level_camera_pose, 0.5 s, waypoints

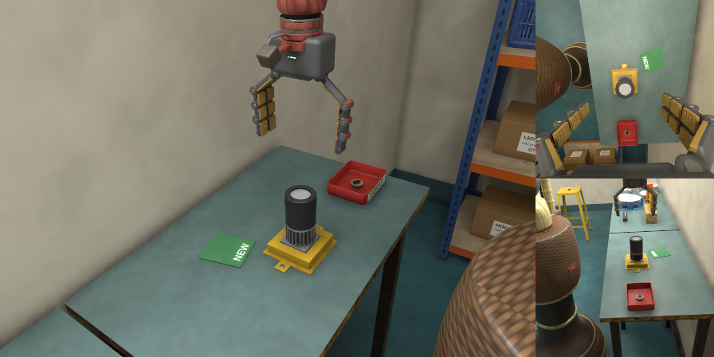R 43 326 627, 0 100 0, -81 0 58, 132. Camera 567, -2 54 84, 100 4 0
R511581407500600500419500558132

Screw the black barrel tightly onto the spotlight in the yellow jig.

done
